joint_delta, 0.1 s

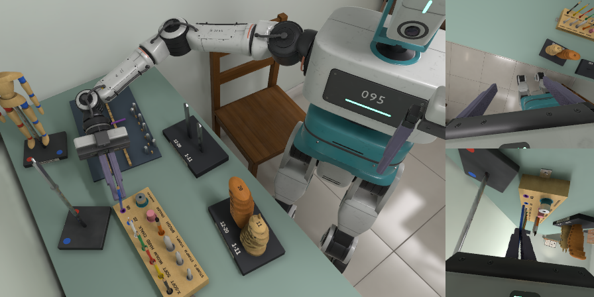R joints 53 78 -66 64 -19 66 75, 534 -448 142, 55 74 -39, -83 54 -13, 6. L joints 152 29 -112 93 143 -100 59, 349 128 417, 0 0 -100, 0 -100 0, 128. Torso joints 358. Base. Camera 761 -12 884, -52 -31 -80, -51 86 0

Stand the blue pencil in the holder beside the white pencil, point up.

R458485506506587465496494 B500500500
